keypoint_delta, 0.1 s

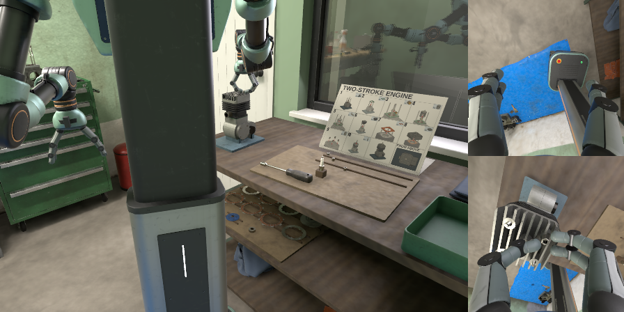R 39 302 1414, -1 100 0, 94 1 -35, 13, tips 0 -16 130, 12 15 131, -12 14 130. L -498 374 905, 1 100 0, 97 0 26, 126, tips 0 75 145, 12 -74 147, -12 -74 147. Base. Camera 540, -1 40 92, 100 2 0

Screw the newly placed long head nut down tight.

R502500500495501482507501516t500500500i500500500m500500500 L500500500501500501501500501
